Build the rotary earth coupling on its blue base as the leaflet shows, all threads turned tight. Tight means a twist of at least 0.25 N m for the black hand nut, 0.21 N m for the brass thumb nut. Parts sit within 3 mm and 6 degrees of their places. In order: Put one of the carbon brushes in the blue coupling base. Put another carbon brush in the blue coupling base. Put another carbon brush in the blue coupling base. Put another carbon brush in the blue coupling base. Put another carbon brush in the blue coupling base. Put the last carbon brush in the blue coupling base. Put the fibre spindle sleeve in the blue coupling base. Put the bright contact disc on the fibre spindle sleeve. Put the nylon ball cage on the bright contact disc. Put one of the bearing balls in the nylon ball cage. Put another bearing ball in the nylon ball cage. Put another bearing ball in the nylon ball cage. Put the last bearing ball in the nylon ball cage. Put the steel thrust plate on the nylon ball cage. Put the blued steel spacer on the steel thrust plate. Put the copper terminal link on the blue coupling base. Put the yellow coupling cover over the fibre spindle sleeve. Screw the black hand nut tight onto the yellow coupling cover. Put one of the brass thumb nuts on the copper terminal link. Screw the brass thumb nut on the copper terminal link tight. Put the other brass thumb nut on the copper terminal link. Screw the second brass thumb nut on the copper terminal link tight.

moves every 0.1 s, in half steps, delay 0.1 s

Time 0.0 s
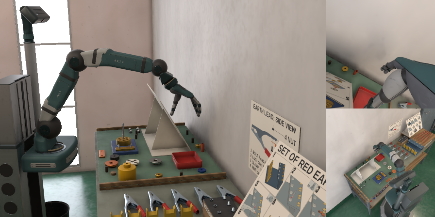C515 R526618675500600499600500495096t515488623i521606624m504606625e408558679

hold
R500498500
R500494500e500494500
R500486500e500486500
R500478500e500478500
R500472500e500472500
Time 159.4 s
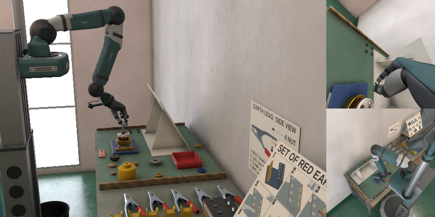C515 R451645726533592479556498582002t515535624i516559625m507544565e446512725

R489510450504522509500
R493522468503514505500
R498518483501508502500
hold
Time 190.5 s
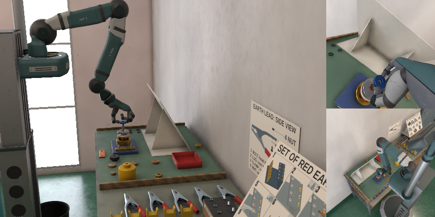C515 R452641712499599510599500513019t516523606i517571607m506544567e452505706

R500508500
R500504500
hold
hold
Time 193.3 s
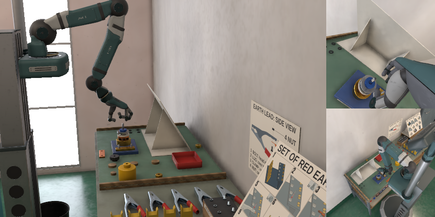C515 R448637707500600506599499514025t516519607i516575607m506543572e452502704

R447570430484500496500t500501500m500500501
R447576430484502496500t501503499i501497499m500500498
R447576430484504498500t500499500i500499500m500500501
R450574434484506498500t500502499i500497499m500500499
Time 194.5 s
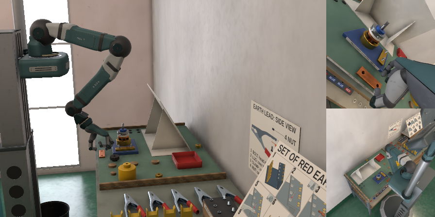C515 R428664681501599486600500508022t516521607i517573608m506543574e456543676

R500532525
R502538511500494500500
R500526502
hold
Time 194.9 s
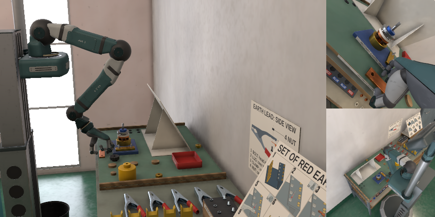C515 R429671685502599486599500516022t516521607i517572607m506543574e455548682

R502502500
Rt501505499i501495500
Rt501505500
hold
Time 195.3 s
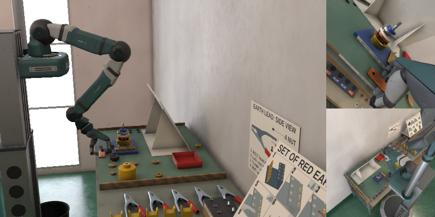C515 R429671685503599486599499516019t517523606i517570607m506543574e455550682

Rt500503500i500495500
Rt500502500
Rt500502500i500496501
Rt500497500i501496501
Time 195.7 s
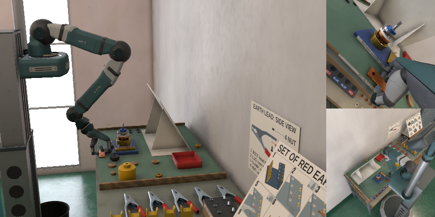C515 R429671685503599486599500516013t517527607i517566608m506543574e455549682

Rt500499499i500499500
Rt500502499i500498499m500500498
Rt500504499m500500497
Ri500497499m500500497
Rt501503499i501496499m500500497
Rm500500497
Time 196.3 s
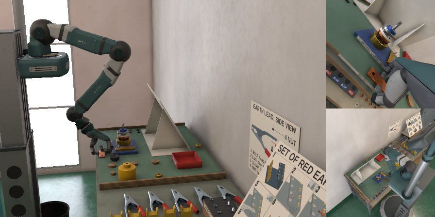C515 R429671685503599486599500516012t517527606i518565607m506543571e455549682

Rm500500497
Rm500500497
Rt500502499m500500497
Rm500500497
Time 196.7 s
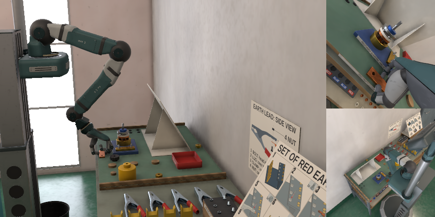C515 R429671685502599486599500516011t517528606i518565607m506544568e455549682

R499502504
R495502521504494501500
R491502545508488502500m500501499
R485502568512484503500
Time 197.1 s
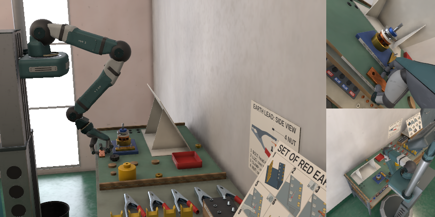C515 R428671688502599488598500518011t517528606i518565607m506544565e455549685

R482502582516482504500
R480502590521484505500
R482502592523488508500
R482502592525492508500
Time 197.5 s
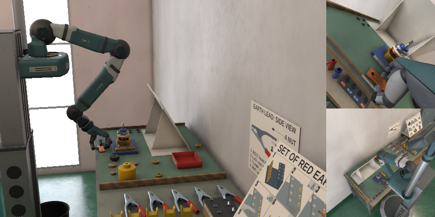C515 R425671705500600500596500529012t517528606i518565608m506544564e452550706

R484502591527496509500
R486500591529502509500
R490500592530504511500
R494500591533508510500
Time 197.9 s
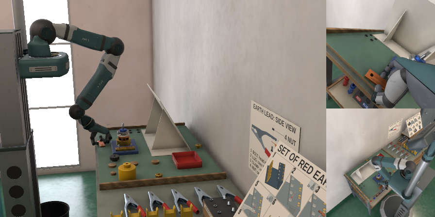C515 R422671724494598519595500531012t517528606i518565608m506544564e443549727

R500500586535512510500
R503500579535516509500
R509500572535516509500
R514500563535516507500
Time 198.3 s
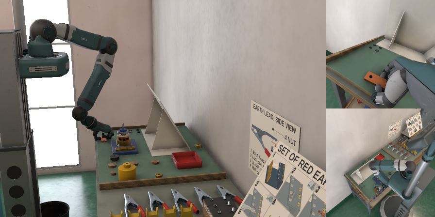C515 R422671742491590543598500522012t517528606i518565608m506544564e434549740

R515498557535516507500
R515498547532514506500
R514500534526512502500i500497499
R510500519516506502500t500501500i500499500
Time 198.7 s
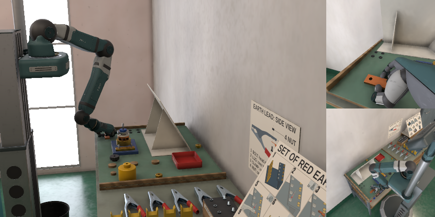C515 R426671754493577564599500511012t517528606i518565608m506544564e429553744

Rt500499500i500501500
Rt500496501i500503500
R500500500500500500500t500494500i500505499
Rt499493500i499507500m500499504
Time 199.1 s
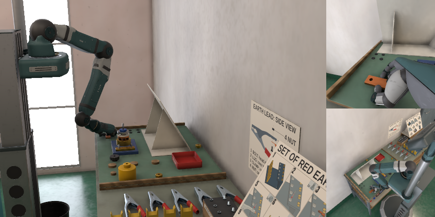C515 R427670756494574567600500509015t517526607i518567608m506545564e428554744

R500500498t499496500i499505500m500499506
Rm500498505
Rm500498505
Rm500499506
Rm500501505
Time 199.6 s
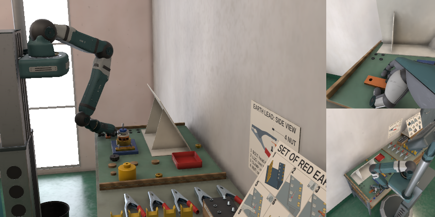C515 R427670756494574567600500509021t516521607i517573608m506542570e428554744

Rm500502505
Rm500503505
Rm500503505
hold
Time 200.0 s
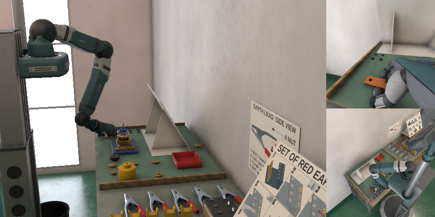C515 R427670756494574567600500509022t516521607i517573608m506543574e428554744

R499500504
R499480504
R498462501
R498468501m500499498
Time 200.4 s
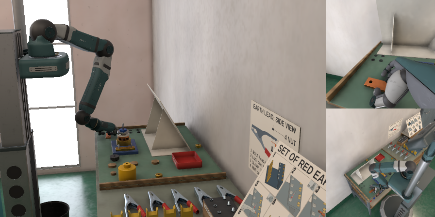C515 R427667756494574567600500509023t516521607i517573608m506545578e428552744

R498486500m500499497
Rm500499497
hold
hold
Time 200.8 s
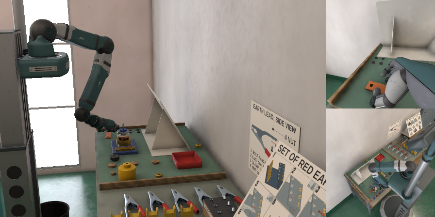C515 R427664756494574567600500509023t516521607i517573608m506544575e429549745

Rt501498504i499503506
Rt502490513i498513514
Rt501479517i498525516
R500500500t501472512i500527509
Rt500477504
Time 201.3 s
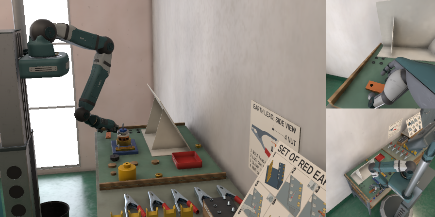C515 R427664756494574567600500509048t518506622i514594624m506544575e429549745

Rt497487499i501507499
hold
hold
R500478500496494493500t499501500i500499500
R500460500489486487500t500505502i500495502m500500498
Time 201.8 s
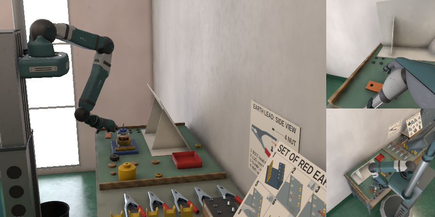C515 R427664756494574567600500509071t515488623i515605624m506544575e429549745

R500460502484482482500t500502501i500501500m500500499
R500474502480478479500i500501500
R498484501479476476500t500499500i500501500m500500501
R497490503479476476500
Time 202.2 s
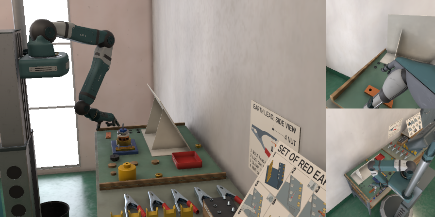C515 R427657756496582556596488524068t515491624i515604624m506544574e430541746

R497494503479476476500t500499500
R498496501479476476500
R498498501479476476500
R498498501479476476500
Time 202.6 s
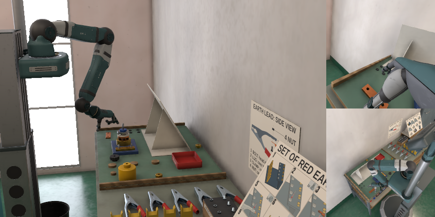C515 R427656755502590543587477543069t515490624i515604624m506544574e429538747

R498498501480476479500
R498498501480476479500
R497500503481474477500
R496500501481474477500
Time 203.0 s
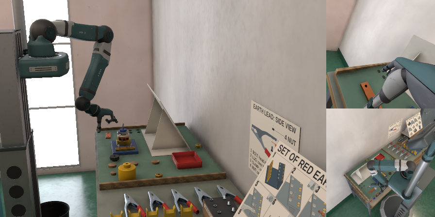C515 R427656755511595530574472561069t515490624i515604624m506544574e428536749

R496500501481474477500
R498500501481474477500
R498500501481474477500
R496500499481474477500
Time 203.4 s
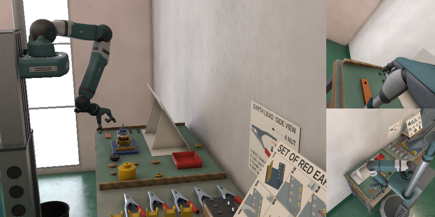C515 R427656755523595520556471578069t515490624i515604624m506544574e427534750

R496500499481474477500
R498500500481474477500
R498500501483476477500
R496500501483474477500
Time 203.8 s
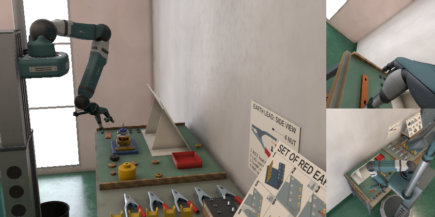C515 R426656755536593512535475590069t515490624i515604624m506544574e425534752

R496502499483474475500
R496502499483474475500
R496504499483474475500
R497504497481474477500
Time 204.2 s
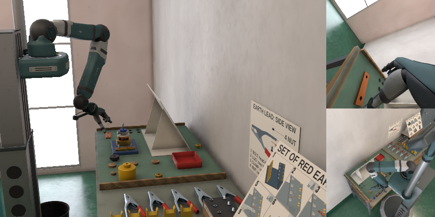C515 R426656755550586508513483598069t515490624i515604624m506544574e423534753

R497508497483476477500
R499510498485476478500
R499516498486480480500
R498518500489484485500
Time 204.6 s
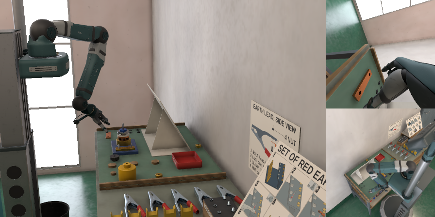C515 R426658754562578508494495600069t515490624i515604624m506544574e421536754

R498514500
R498506500499498498500
R500500500
hold
